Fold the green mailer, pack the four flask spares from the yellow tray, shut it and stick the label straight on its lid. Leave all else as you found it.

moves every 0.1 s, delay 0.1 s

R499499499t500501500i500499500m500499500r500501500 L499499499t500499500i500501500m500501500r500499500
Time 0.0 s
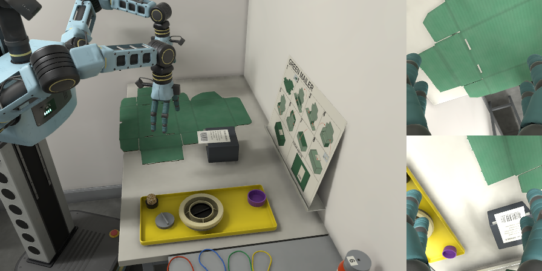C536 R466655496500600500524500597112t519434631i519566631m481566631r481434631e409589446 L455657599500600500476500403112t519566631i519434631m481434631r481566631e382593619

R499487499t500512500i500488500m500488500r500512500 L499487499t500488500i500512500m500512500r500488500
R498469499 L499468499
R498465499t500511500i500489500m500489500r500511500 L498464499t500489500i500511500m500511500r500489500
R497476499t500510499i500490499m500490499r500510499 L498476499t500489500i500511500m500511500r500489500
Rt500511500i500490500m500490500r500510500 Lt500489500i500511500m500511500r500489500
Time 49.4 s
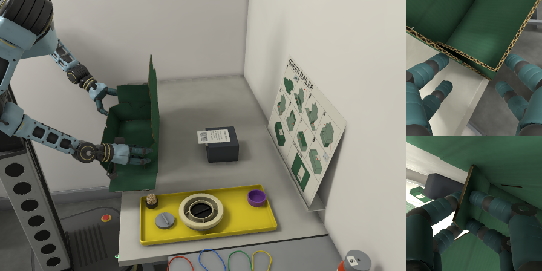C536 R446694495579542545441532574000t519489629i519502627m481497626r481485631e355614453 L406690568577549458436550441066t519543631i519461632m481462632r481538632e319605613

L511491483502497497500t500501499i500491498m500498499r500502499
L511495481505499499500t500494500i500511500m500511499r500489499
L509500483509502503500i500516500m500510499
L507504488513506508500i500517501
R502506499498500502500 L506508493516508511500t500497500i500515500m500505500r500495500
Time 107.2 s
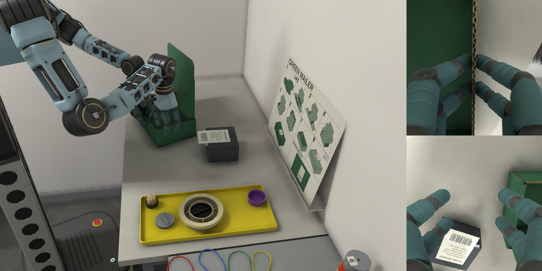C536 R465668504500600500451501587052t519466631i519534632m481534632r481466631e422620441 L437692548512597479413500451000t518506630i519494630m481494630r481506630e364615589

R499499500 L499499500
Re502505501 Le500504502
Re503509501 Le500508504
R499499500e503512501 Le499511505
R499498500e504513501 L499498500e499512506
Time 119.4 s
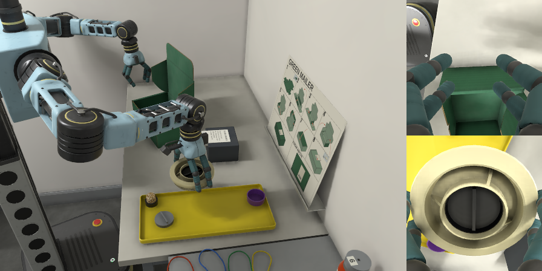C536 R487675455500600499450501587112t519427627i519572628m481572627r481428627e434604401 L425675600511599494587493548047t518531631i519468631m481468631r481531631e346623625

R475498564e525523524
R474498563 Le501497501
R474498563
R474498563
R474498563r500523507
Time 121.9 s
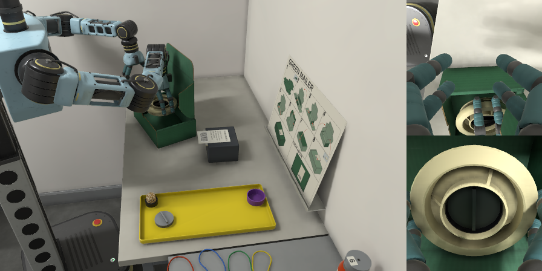C536 R452687567500600499450500587112t519427627i519572628m481572627r481428627e447630491 L425675600511599494587493548047t518531631i519468631m481468631r481531631e345622625

R499538498
R499527498t499510504i500484506m500484506r500518506
R500515498t500503501i500495502m500495502r500506502
Rt500499499i500501499m500501499r500499499
Rt500497498i500503498m500503498r500497498
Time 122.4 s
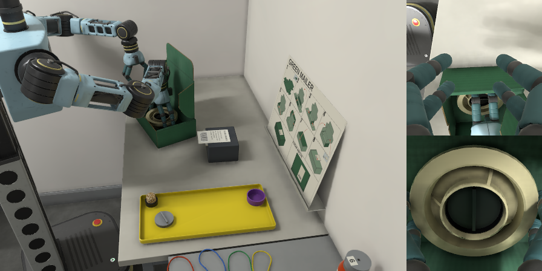C536 R452700567500600500450500587112t519426626i519573627m481574627r481427627e444635491 L425675601511599494587493548047t518531631i519468631m481468631r481531631e345622625

Rt500496497i500504497m500504497r500496497
R500500499
hold
Ri500502499r500498499
Rt500499500m500501499
hold
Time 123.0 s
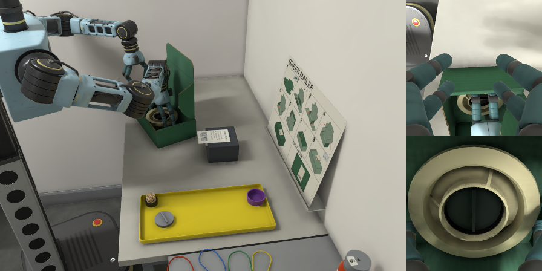C536 R452700567500600500450500587112t519421623i519578624m481578623r481422623e444635491 L425675601511599494587493548047t518531631i519468631m481468631r481531631e345622625

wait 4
R500499498 L500499498
L500499497
R500499498
hold
hold
R499484498
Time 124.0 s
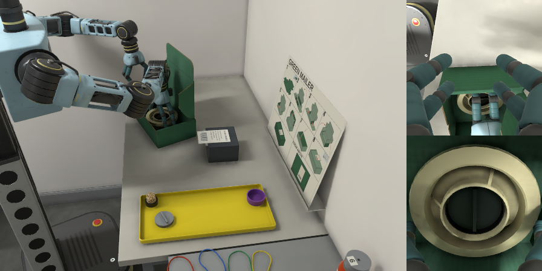C536 R452700566500600500450500587112t519421623i519579623m481578623r481421623e444635491 L425675600511599494587493548047t518531631i519468631m481468631r481531631e346622625

R499467497
R497452493
R494448487
R492454471
R490464454
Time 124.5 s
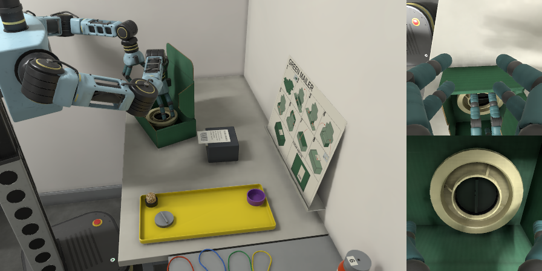C536 R451686565500600500450500587112t519421623i519579623m481578623r481421623e448632488 L425675600511599494587493548047t518531631i519468631m481468631r481531631e346622625

R493476441e519500448
R498484435t499507505i500493505m500496504r500505504e516499442
R506492434t499513508i500487508m500490507r500511507
R512496434t500514507i500486507m500489507r500512507
R519499436t500514504i500486504m500487505r500513505
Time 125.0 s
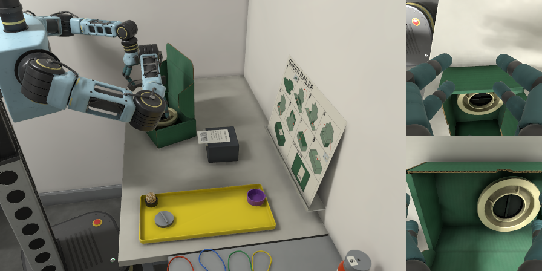C536 R450675541501600501450499587112t518427627i519574627m481576626r481425626e456631465 L425675600511599494587493548047t518531631i519468631m481468631r481531631e346622625

R524500437t500513501i500487502m500487503r500512503
R530501440t500512500i500487500m500489501r500511501
R535501443t500511500i500488500m500487501r500513501
R540501446499502499500t500511500i500489500m500488500r500512500
R544500450500504498500t500512500i500488500m500488500r500511500
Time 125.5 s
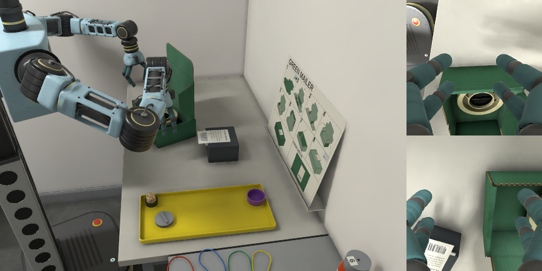C536 R461675514500600501450499587091t519447631i519554631m481557631r481443631e455627437 L425675600511599494587493548047t518531631i519468631m481468631r481531631e346622625

R547500454500506497500t500504500i500490500m500489500r500511500
R549501456501507496500t500504500i500495500m500495500r500509500
R550501458501508495500t500503500i500496500m500495500r500504500
R551502459501509495500t500500499i500499500m500499500r500499500
R551501459501509495500t500504500i500493500m500493500r500505500
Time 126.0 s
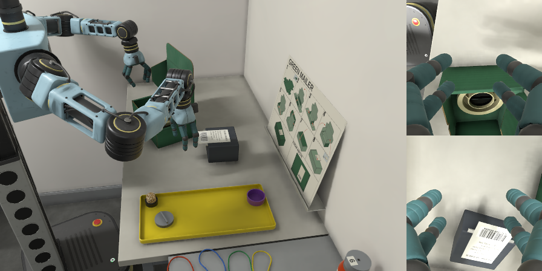C536 R483676493504600502458500591069t519457631i519543631m481545631r481457631e450621422 L425675600511599494587493548047t518531631i519468631m481468631r481531631e346622625

R551501459501510495500t500501500i500499500m500497500r500502500
R551501459501510495500t500506500i500493500m500492500r500508500
R551501459501509495500t500499500i500502500m500499500r500501500
R551501460501509494500t500499500i500502500m500501500e502496501
R551502460501509494500r500498500
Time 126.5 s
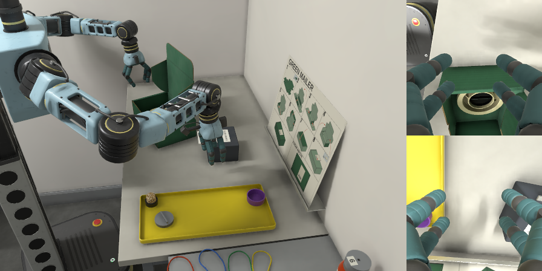C536 R506676475510599503471500596060t519462631i519538631m481538631r481462632e448618418 L426675600511599494587493548047t518531631i519468631m481468631r481531631e346622625

R550506461501508495500
R549511461501506496500
R548519463500504497500
R544523466
R529519478
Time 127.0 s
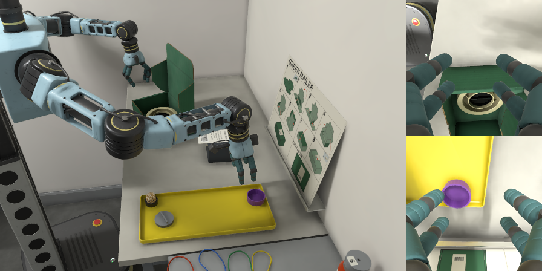C536 R530680457516599504482499598065t519459631i519540631m481541631r481460632e451619423 L426675600511599494587493548047t518531631i519468631m481468631r481531631e346622625

R513509490
hold
hold
hold
hold
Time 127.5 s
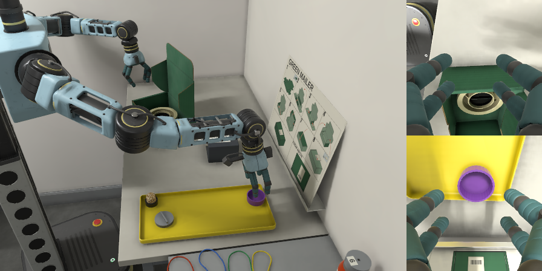C536 R537685451517599503482500598065t519459631i519541631m481541631r481460632e454621430 L425675600511599494587493548047t518531631i519468631m481468631r481531631e346622625

hold
L499500501
R498499502
R498499502
L499500501
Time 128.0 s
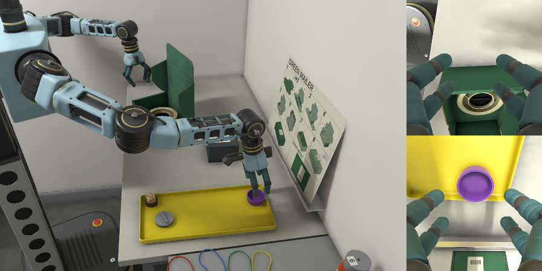C536 R537685452517598503482500598065t519459631i519541631m481541631r481460632e454621430 L426675600511599494587493548047t518531631i519468631m481468631r481531631e346622625

hold
hold
hold
R498512500t500498500i500502500m500502500r500498500
R497524499500501500500
R497531499
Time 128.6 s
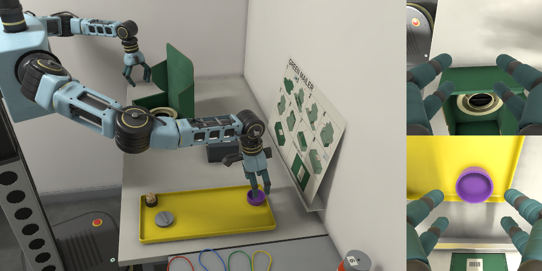C536 R537688452517598503482500598066t519459631i519541631m481541631r481459632e454621430 L426675600511599494587493548047t518531631i519468631m481468631r481531631e346622625

R498529500
R498525500
R499519500 L498499500
R499511500
hold
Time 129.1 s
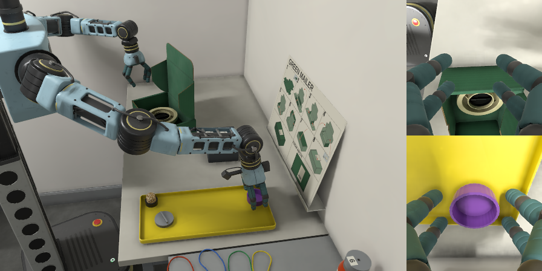C536 R537700452517599503483500599068t519458631i519542631m481542631r481458632e454626435 L426675600511599494587493548047t518531631i519468631m481468631r481531631e346622625

R498501500
Rt500506500i500494500m500494500r500505500
Rt500512500i500488500m500488500r500511500
Rt500512500m500488500
Rt500512500i500488500m500488500r500511500
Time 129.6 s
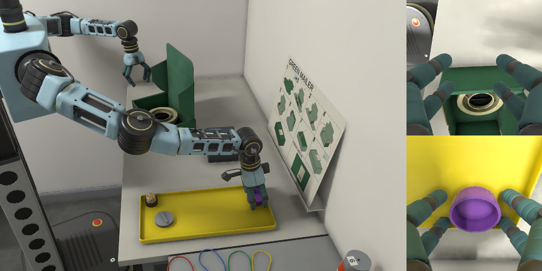C536 R537700452517598503483500599054t519465631i519536631m481536631r481464632e454627436 L425675600511599494587493548047t518531631i519468631m481468631r481531631e345622625

Rt500512500i500488500m500488500r500512500
Ri500488500m500498500
Rt500502499i500497499m500496499r500504499
Rt500504498i500490497m500488497r500508497
Rt500508497i500484495m500481495r500514495
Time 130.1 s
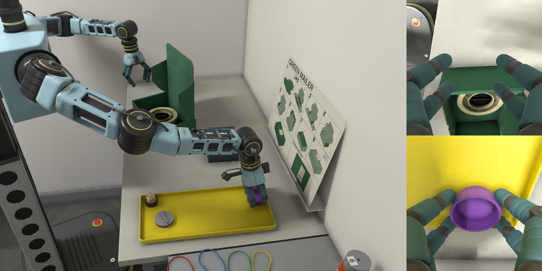C536 R537700452517599503483500599041t519473632i519530632m481532632r481471632e454627436 L425675600511599494587493548047t518531631i519468631m481468631r481531631e345622625

Rt500510497i500483495r500516495
R498497500i500485496r500516496
R498488500
R499477500m500484496
R499470500
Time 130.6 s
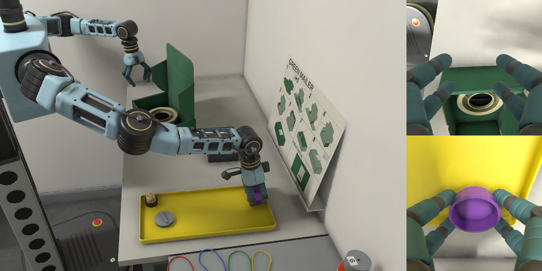C536 R537698452517598503483500599039t519473631i519528631m481530631r481471631e454626435 L425675600511599494587493548047t518531631i519468631m481468631r481531631e345622625

R498469500
R498478500
hold
R499497500
hold
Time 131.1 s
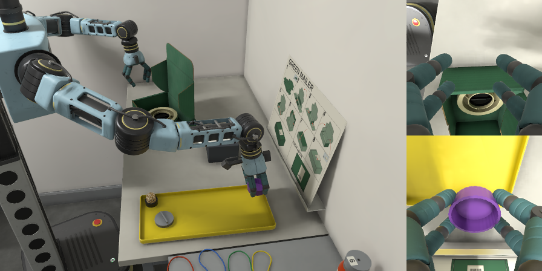C536 R537689452517598503483500599039t519473631i519528631m481530631r481471631e454623431 L425675600511599494587493548047t518531631i519468631m481468631r481531631e345622625

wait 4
R498498499
hold
hold
hold
R490480507e497491488
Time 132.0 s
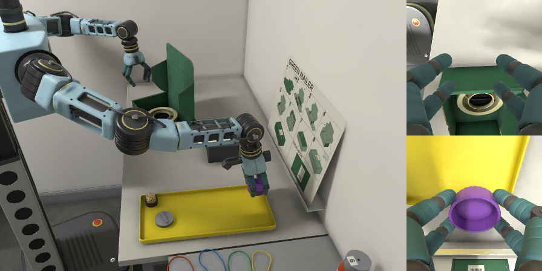C536 R537689451517598503483500599039t519473631i519528631m481530631r481471631e454623430 L425675600511599494587493548047t518531631i519468631m481468631r481531631e345622625

R480462516501501500500e492483476
R466458525501507500500e488484470 L498499500
R457468532501512500500e488489475
R452482536501517500500
R450491539502520500500
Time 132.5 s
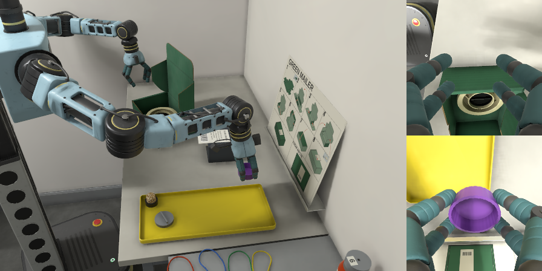C536 R527677459518598502490500600039t519473631i519528631m481530631r481471631e450618421 L425675600511599494587493548047t518531631i519468631m481468631r481531631e345622625

R449497540503522501500
R449499540503522501500
R448499540503522501500
R448499540502522500500
R448498540502523500500
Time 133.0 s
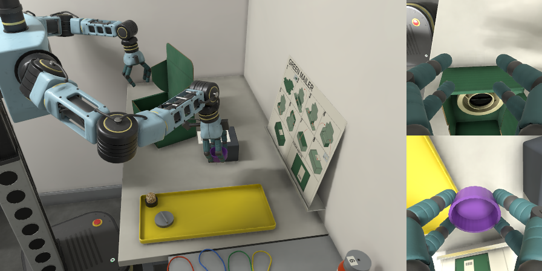C536 R505675476519598499522497597039t519473631i519528631m481530631r481471631e447618417 L425675600511599494587493548047t518531631i519468631m481468631r481531631e345622625

R449498541502523500500
R449498541503523501500
R449499540503522501500e510514525
R449499540502522500500e511515529
R450499541502522500500
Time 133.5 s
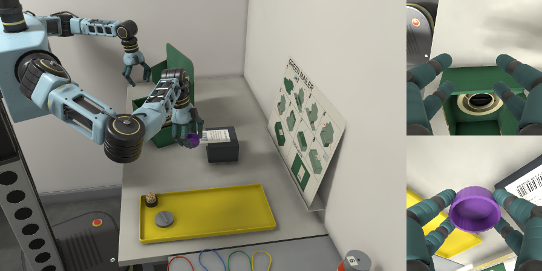C536 R483674494518598495555494584039t519473631i519528631m481530631r481471631e450623423 L425675600511599494587493548047t518531631i519468631m481468631r481531631e345622625

R452498544502522500500
R454498547502521500500e511517549
R458498550502520500500e513506554
R463499551502518500500e514493556
R475500552501514500500e511490557
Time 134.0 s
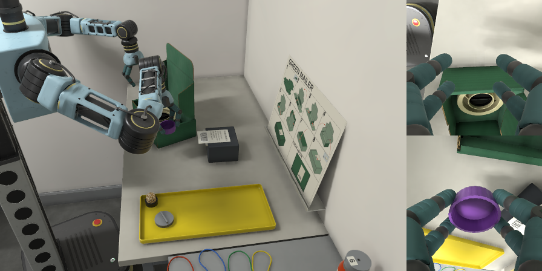C536 R462674514517598492579492561039t519473631i519528631m481530631r481471631e455630443 L425675600511599494587493548047t518531631i519468631m481468631r481531631e345622625

R488501552501509500500e505493555
R500505550e499499550
R509510545e496500542
R516517535
R521523525
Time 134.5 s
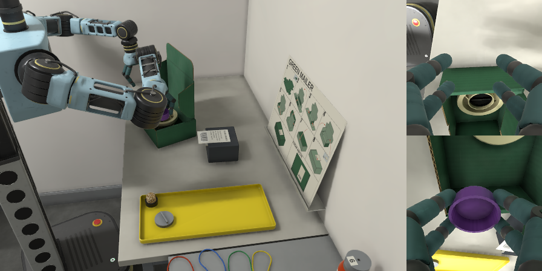C536 R457676537515598489586492550039t519473631i519528631m481530631r481471631e457628467 L425675601511599494587493548047t518531631i519468631m481468631r481531631e345622625

R522529516502500500500
R520535510
R514540505
R508542502
R503537499
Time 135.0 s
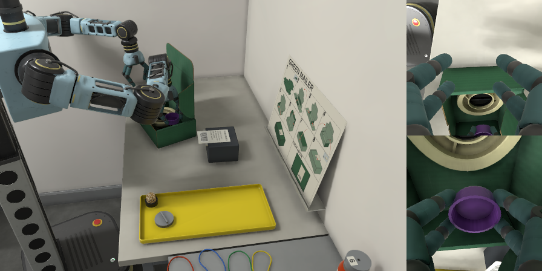C536 R465689546515598490587492549039t519473631i519528631m481530631r481471631e454631475 L425675601511599494587493548047t518531631i519468631m481468631r481531631e345622625

R501527498t500507498i501488497m501488497r501512497
R501515498t500502499i500496499m500496499r500504499
Rt500499500i500501500m500501500r500499500
Rt500497500i500503500m500503500r500497500
Rt500495500i500505500m500505500r500495500
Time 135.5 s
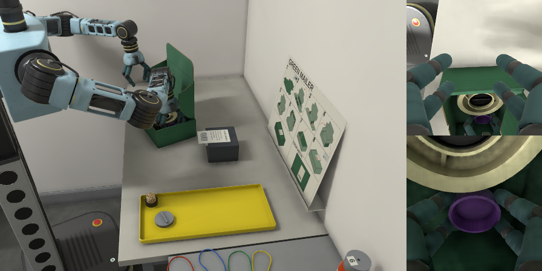C536 R466700546515598491587491549041t519472630i519529631m481531631r481470631e452635475 L425675601511599494587493548047t518531631i519468631m481468631r481531631e345622625

Rt500492500i500508500m500507500r500493500
Rm500505500
Ri500504500m500502500r500497500
Ri500501500
hold
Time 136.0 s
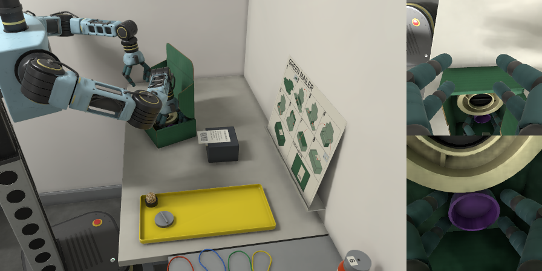C536 R466700546515598491587491549057t519464630i519537631m481537631r481463631e452635475 L425675601511599494587493548047t518531631i519468631m481468631r481531631e345622625

hold
hold
hold
R500500498 L500499498
hold
R500500498
R500500498t499500501
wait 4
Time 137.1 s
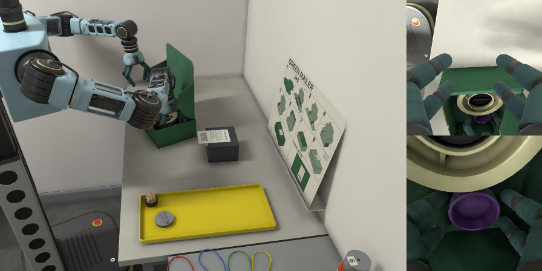C536 R466700546515598491587491549057t518464631i519537631m481537631r481463631e452635475 L425675600511599494587493548047t518531631i519468631m481468631r481531631e346622625

R500485499
R499469499
R497453498
R492448495
R478451486
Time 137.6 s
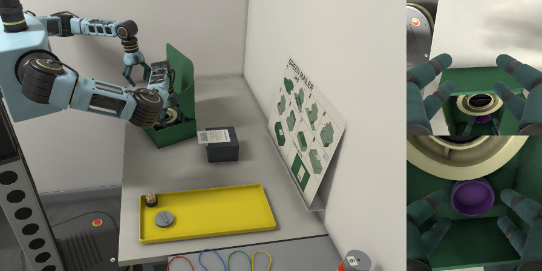C536 R466691545515598491586491549057t518463631i519537631m481537631r481463631e454632474 L425675600511599494587493548047t518531631i519468631m481468631r481531631e346622625

R466460476
R467472461e510488469
R479483449t500506500i500494500m500494500r500506500e510487457
R498491441t500512500i500488500m500488500r500512500e507487447
R513497439t500512500i500488500m500488500r500512500
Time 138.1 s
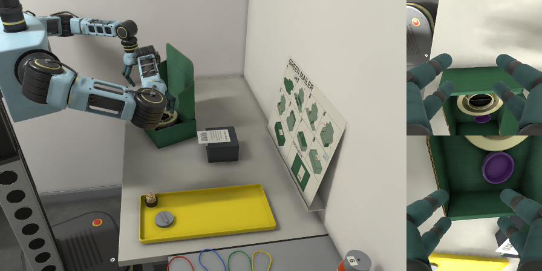C536 R455675534516598492586490550055t518464631i519536631m481536631r481464631e458627462 L425675600511599494587493548047t518531631i519468631m481468631r481531631e345622625

R525499440499498501500t500503499i500495499m500495499r500505499
R530501442498495501500t500507498i500489498m500489498r500511498
R525501445498486502500t500503499i500497499m500497499r500503499
R515501450498478503500t500507499i500492499m500493499r500507499
R505501457498472504500t500498501i500502501m500502501r500498501
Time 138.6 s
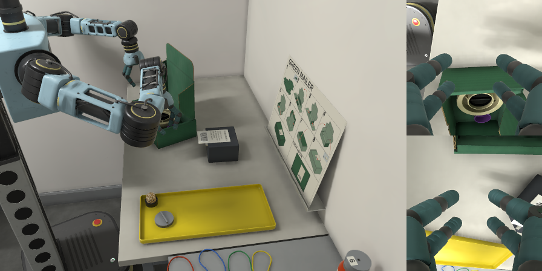C536 R465674508515598492583491556029t518477630i519522630m481522630r481478630e456622435 L425675600511599494587493548047t518531631i519468631m481468631r481531631e346622625

R499502463498470504500t500498501m500502501r500498501
R495502468499469504500
R494502470499469504500
R493502471499469504500
R493502471498470504500
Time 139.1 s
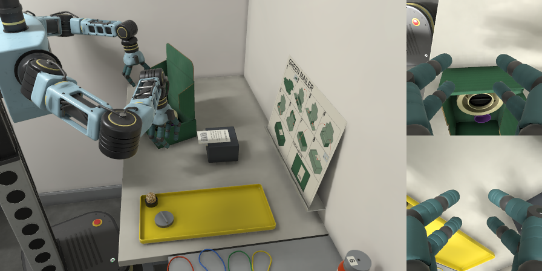C536 R465675491512599497550496587031t518476631i519523631m481523631r481477631e448615417 L425675600511599494587493548047t518531631i519468631m481468631r481531631e346622625

R493501471498470503500
R493501471499470503500
R493502471499469504500
R493502471499469504500
R493502471498469504500
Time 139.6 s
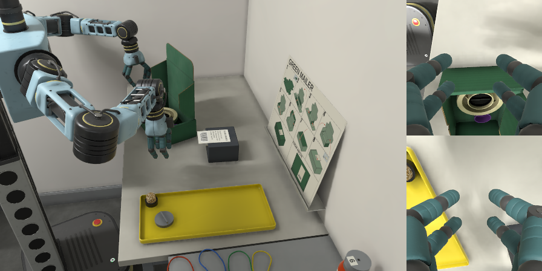C536 R462676478507600500505499600031t518476631i519524631m481524631r481476631e438608405 L425675600511599494587493548047t518531631i519468631m481468631r481531631e346622625

R492502470498470504500
R491504465499470504500
R490507457499472503500
R488513449499480502500e462477482
R487516447499489501500
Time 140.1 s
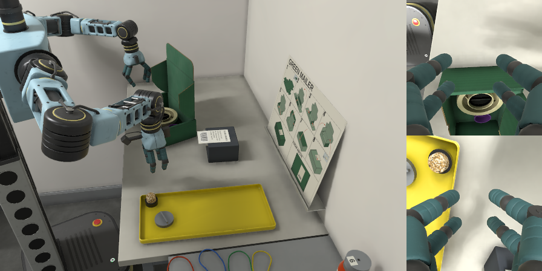C536 R459678463501600501459500591031t518476631i519524631m481524631r481476631e426600397 L426675600511599494587493548047t518531631i519468631m481468631r481531631e346622625

R490512462
R494506481
R498501495
hold
hold
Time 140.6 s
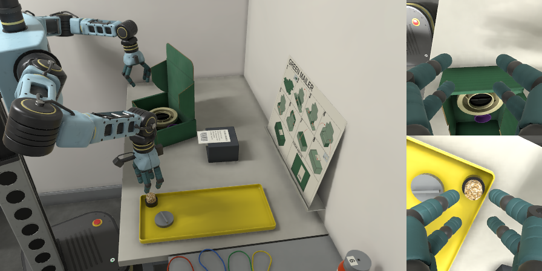C536 R455683449500600500450500587031t518476631i519524631m481524631r481476631e416593393 L425675600511599494587493548047t518531631i519468631m481468631r481531631e346622625

hold
hold
hold
R498500501
L498500500
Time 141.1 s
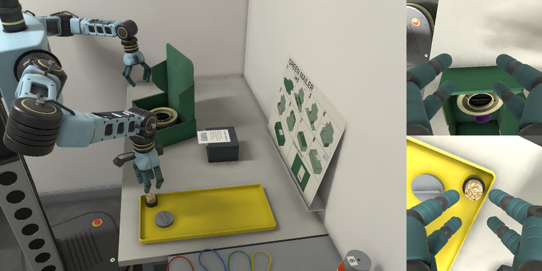C536 R455683449500600500450500587031t518476631i519524631m481524631r481476631e416593393 L425675600511599494587493548047t518531631i519468631m481468631r481531631e346622625

hold
R499499500
hold
hold
R501512499t500502499i500497499m500497499r500503499
R501524498t500506498i500491498m500492498r500508498
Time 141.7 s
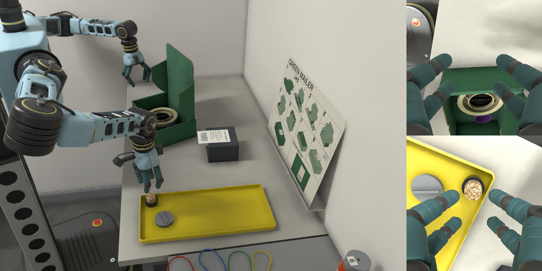C536 R455683449500600500450500587031t518476631i519524631m481524631r481476631e416593393 L425675600511599494587493548047t518531631i519468631m481468631r481531631e345622625

R501531497500499500500t500502500i500497500m500497500r500503500
R500529498t500504499i500493498m500493498r500507498
R499525499t500498501i500504501m500503501r500497501
R499520500
R499512500
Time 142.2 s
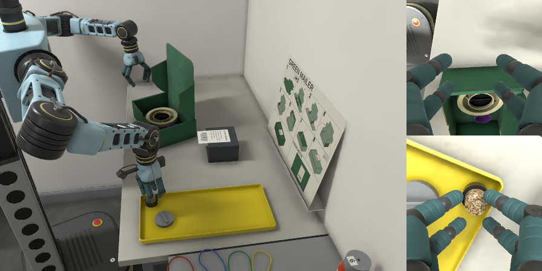C536 R456694448500600500450500586021t518481630i519517630m481518630r481482630e421597395 L425675600511599494587493548047t518531631i519468631m481468631r481531631e345622625

R499505500
hold
Rt500504500i500496500m500496500r500504500
hold
Rt500504500i500496500
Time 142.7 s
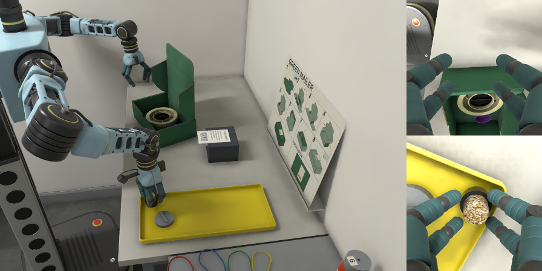C536 R456698448500600500450500586026t518479631i519522631m481521631r481479631e423598395 L425675600511599494587493548047t518531631i519468631m481468631r481531631e345622625

Rt500504500i500496500m500496500r500504500
Rt500504500i500496500m500496500r500504500
Rt500504500i500496500m500496500r500504500
Rt500504500i500496500m500496500r500504500
Rt500504500i500496500m500496500r500504500
